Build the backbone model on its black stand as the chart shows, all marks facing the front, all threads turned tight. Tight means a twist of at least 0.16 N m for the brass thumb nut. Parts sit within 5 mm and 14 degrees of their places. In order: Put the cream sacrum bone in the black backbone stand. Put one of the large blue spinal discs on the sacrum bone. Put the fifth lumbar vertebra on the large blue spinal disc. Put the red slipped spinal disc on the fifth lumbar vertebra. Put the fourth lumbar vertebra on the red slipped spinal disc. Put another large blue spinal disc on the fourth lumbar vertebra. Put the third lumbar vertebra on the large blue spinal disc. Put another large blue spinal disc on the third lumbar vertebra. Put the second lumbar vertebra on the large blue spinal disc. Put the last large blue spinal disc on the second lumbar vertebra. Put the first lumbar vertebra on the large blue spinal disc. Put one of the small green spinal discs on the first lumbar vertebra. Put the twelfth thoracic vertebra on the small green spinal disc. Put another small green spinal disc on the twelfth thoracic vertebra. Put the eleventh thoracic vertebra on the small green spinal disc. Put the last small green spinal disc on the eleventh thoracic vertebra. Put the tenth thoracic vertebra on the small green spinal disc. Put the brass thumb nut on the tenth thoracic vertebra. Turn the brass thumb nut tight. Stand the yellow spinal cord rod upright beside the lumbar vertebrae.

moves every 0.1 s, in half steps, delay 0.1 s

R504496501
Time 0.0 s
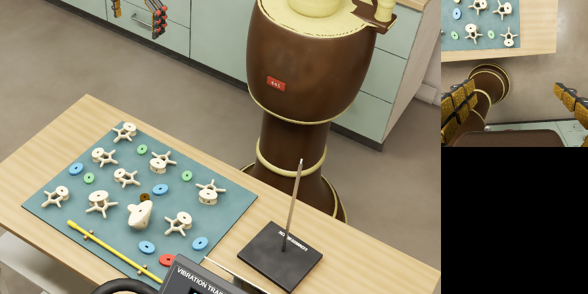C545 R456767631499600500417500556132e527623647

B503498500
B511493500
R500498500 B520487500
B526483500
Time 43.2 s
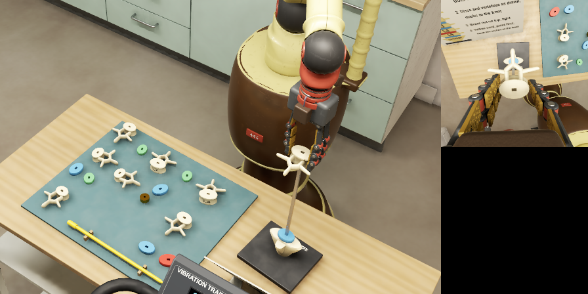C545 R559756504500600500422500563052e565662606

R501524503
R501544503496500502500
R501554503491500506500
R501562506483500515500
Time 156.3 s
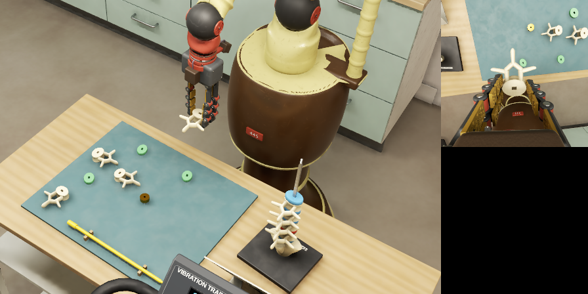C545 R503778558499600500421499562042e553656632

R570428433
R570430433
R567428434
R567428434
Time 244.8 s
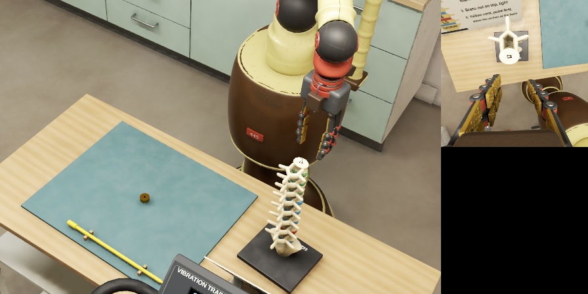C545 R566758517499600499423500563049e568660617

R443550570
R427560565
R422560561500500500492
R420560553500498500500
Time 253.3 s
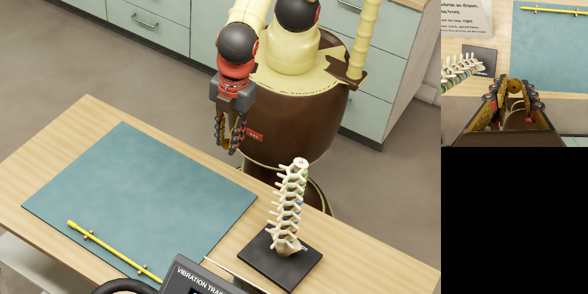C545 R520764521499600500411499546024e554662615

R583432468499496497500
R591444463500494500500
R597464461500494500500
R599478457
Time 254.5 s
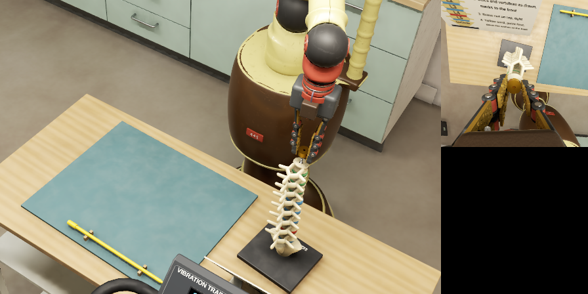C545 R559751504500600500408500540024e565663607

hold
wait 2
R498496506
hold
hold
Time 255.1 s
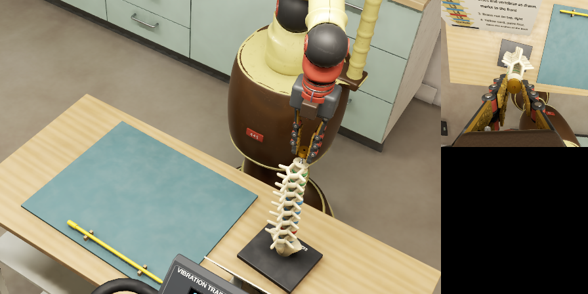C545 R559752504500600500408500540024e565663607

hold
R499504502
R498512503
R498518503
R499516504
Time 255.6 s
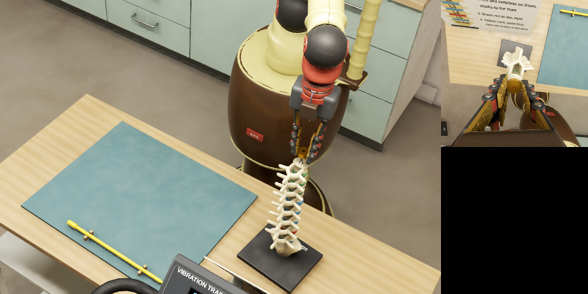C545 R559754504500600500408500540024e565663607

R499514504
R499510504
R501504503
hold
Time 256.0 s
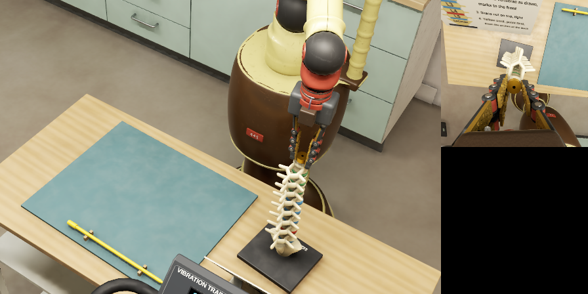C545 R559756504500600500408500540024e565664607

hold
R499502504500542500500
R499502504500582500500
R498502503500604500500
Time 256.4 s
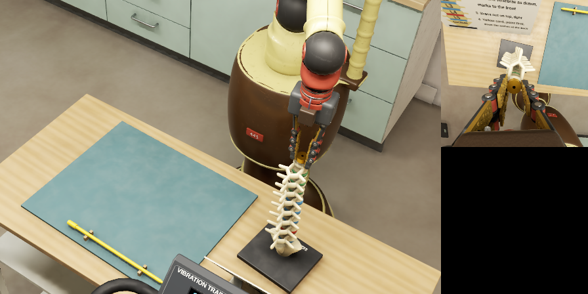C545 R559756504500600500417500555024e565664607

R498502503499604502500
R498502503499604502500
R498502503499606502500
R498502503500606500500
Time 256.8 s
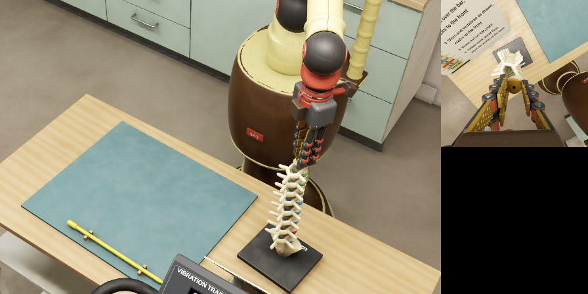C545 R559756504500600500465500594024e565664607

R498502503500606500500
R498502503500606500500
R498502503501606503500
R497502505501606503500
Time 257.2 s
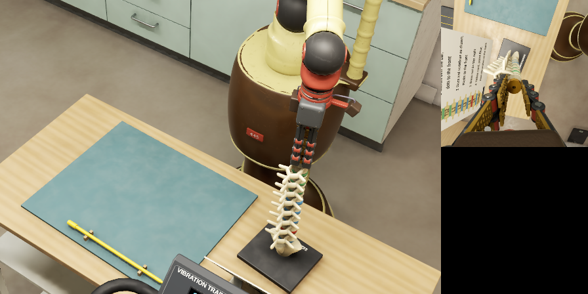C545 R559756504500600500537500593024e565664606

R497502505499604502500
R497502505499604502500
R497502505500600500500
R497502505502566501500
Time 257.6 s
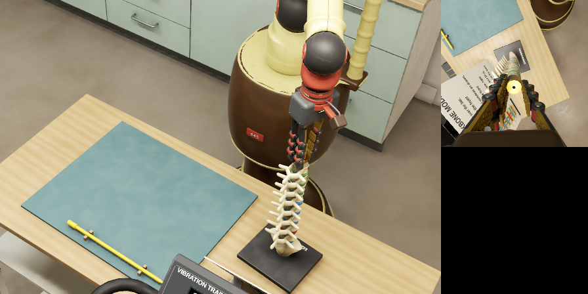C545 R559757504500600500589500545024e565664607

R498502506502528501500
hold
hold
R498502506500500500513
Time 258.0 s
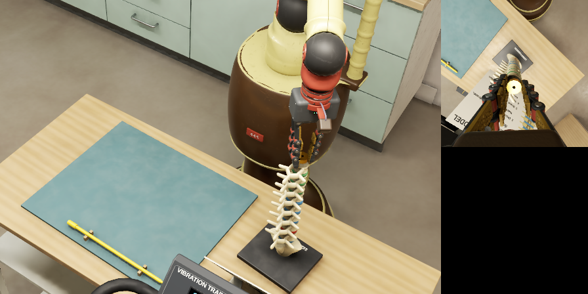C545 R559757504500600500598500518024e565664606

hold
hold
hold
R498496503
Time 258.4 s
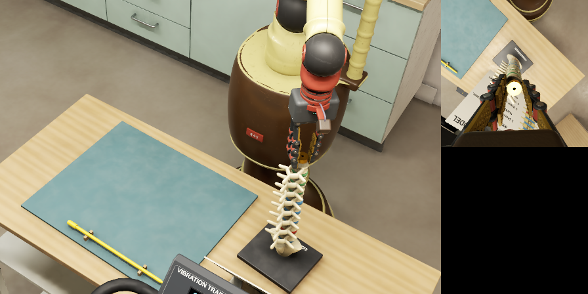C545 R559757504500600500598500518031e565664606

hold
R501494503500492500500
R501494503500454500500
R499496504500412500500
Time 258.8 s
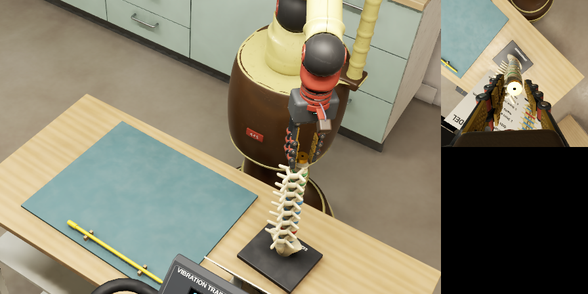C545 R559757504500600500597500522037e565664606

R498496503500388500500
R498494503501384498500
R499494502501384498500
R499496504501384498500
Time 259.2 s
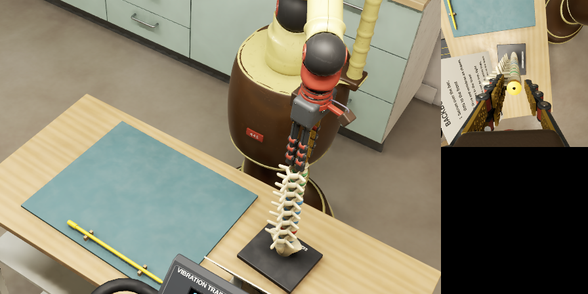C545 R559757504500600500555500584037e565664606

R499496504500382500500
R499496504498382499500
R499496502501382498500
R498496503501384498500
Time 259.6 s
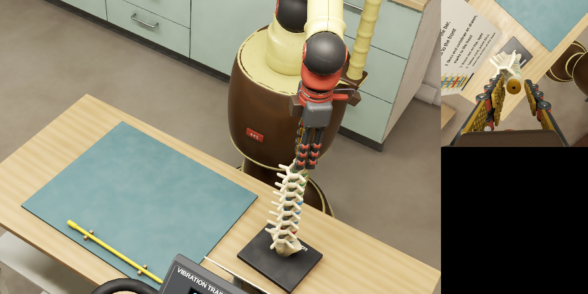C545 R559757504500600500466500594037e565664607

R499498502501384498500
R501496503500382500500
R501496503500382500500
R499496504500382500500
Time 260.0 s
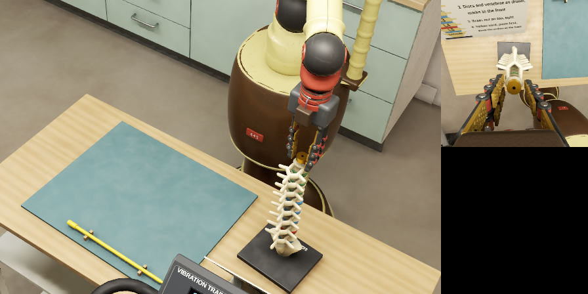C545 R559757504500600500412500548037e565664606

R498496503501384498500
R498496503501384498500
R499496502501384498500
R501498503500382500500
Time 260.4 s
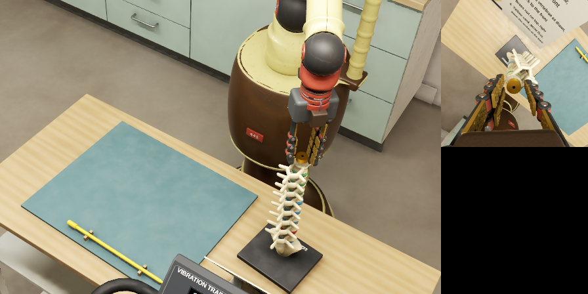C545 R559757504500600500409500460037e565664606

R501496503500382500500
R501496506501382498500
R499496504501384498500
R501498503499384497500
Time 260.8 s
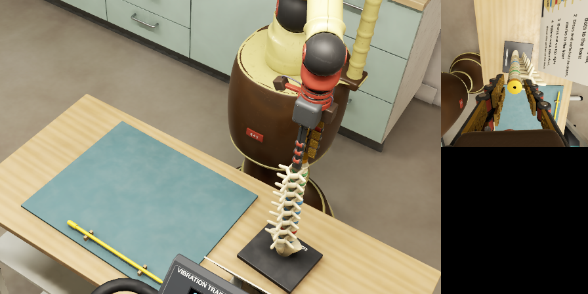C545 R559757504500600501458501409037e565664606

R501496503498382499500
R499496504500382500500
R499496504500382500500
R499496504501384498500
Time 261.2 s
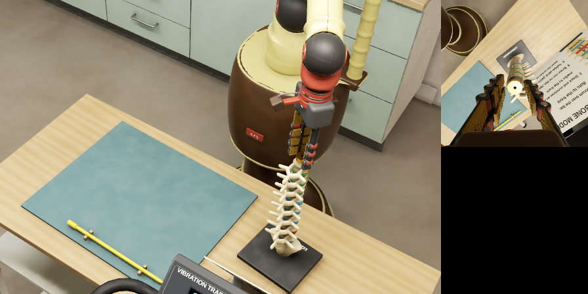C545 R559757504500600500548500412037e565664606

R498496503501384498500
R498496503501390498500
R501496503498428499500
R501496503498470499500
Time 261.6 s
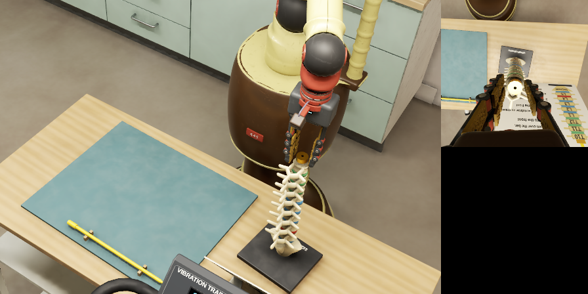C545 R559757504500600501592500461037e565664606

hold
R499496504500500500477
hold
hold
hold
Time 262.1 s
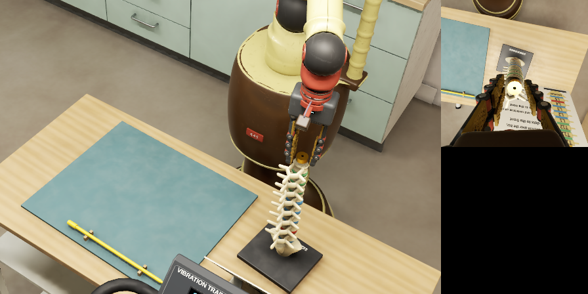C545 R559757504500600500594500466037e565664606

hold
hold
hold
hold
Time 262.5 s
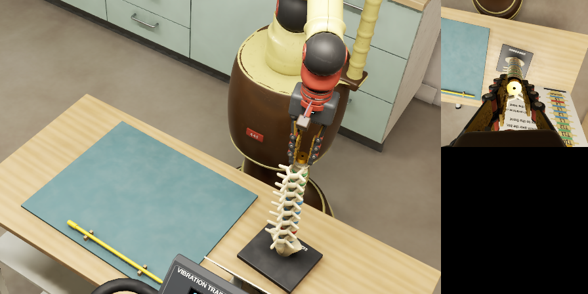C545 R559757504500600500594500466024e565664607

R498496503500508500500
R498498503500546500500
R498498503499588502500
R498498503499612502500
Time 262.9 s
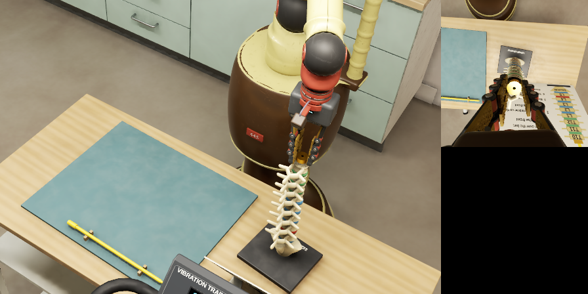C545 R559757504500600500586500448024e565664606

R498498503499618502500
R498498503500620500500
R498498503502620501500
R497498505501618503500
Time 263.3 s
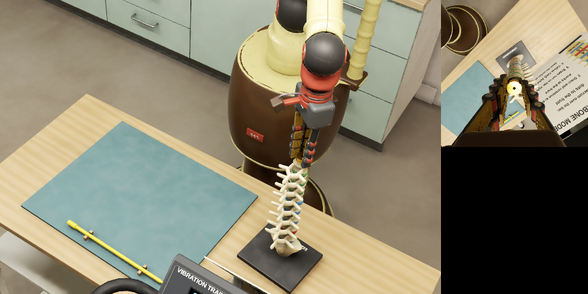C545 R560757504501600500511500401024e565664606

R497498505501618503500
R497498505499618502500
R497498505499620502500
R497498505499620502500
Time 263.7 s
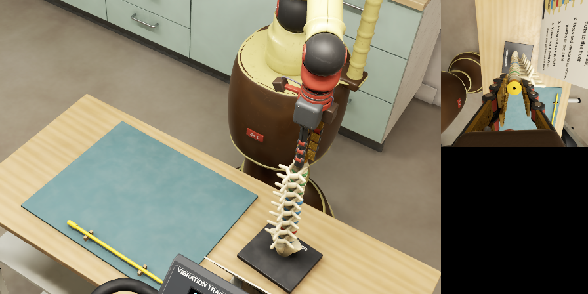C545 R559757504500600500443500418024e565664606

R497498505502618501500
R497498508500618500500
R497498508499618502500
R497498508501620503500
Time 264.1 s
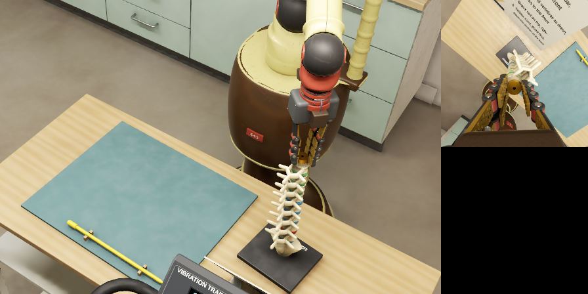C545 R559757504501600499400501496024e565664607

R498498506502618501500
R498498506502618501500
R500498507501618503500
R500498507501620503500
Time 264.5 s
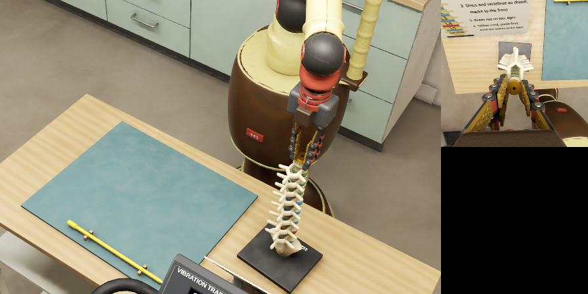C545 R559757504500600500422501563024e565664607

R500498507502620501500
R501498506500618500500
R501498506500618500500
R501498506500618500500
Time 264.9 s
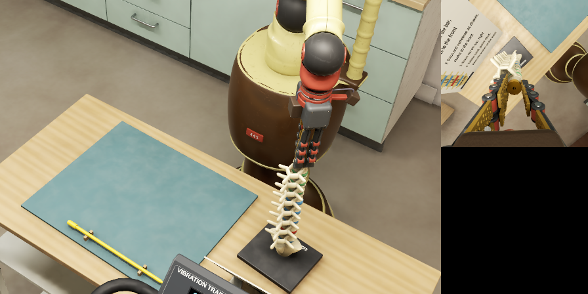C545 R559757504500600500494500600024e565664607

R501498506500618500500
R499498504501618503500
R499498504501618503500
R499498504499618502500
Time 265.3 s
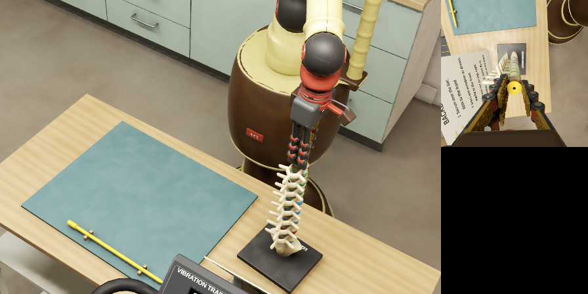C545 R559757504500600500569500572024e565664607

R499498504499610502500
R499498504500572500500
R499498504500530500500
hold
